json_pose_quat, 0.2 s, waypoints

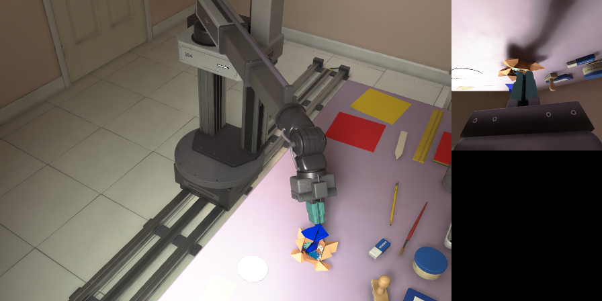R 637 704 808, 37 40 -83, -74 68 0, 3. Base. Camera 1357 906 1615, -64 -41 -64, -55 84 1
{"arm": {"position": [0.637, 0.704, 0.808], "rotation": [0.264, -0.386, 0.876, 0.114], "gripper": 0.003}, "base": [0.000, 0.000, 0.000]}

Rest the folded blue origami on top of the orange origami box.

{"arm": {"position": [0.639, 0.706, 0.801], "rotation": [0.237, -0.390, 0.884, 0.101], "gripper": 0.006}}
